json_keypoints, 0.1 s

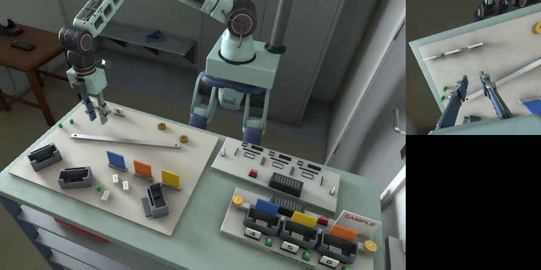R 458 -375 938, -1 0 -100, 4 100 0, 34. Base. Camera 1086 185 1616, -69 -20 -70, -32 95 5
{"arm": {"points": [458.5, -375.9, 1057.8, 456.9, -402.4, 937.7, 458.8, -348.5, 937.9]}, "base": [0.0, 0.0, 0.000]}

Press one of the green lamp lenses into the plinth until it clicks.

{"arm": {"points": [458.9, -375.9, 1057.6, 457.2, -402.3, 937.5, 459.2, -348.4, 937.7]}, "base": [5.2, -31.5, 0.002]}
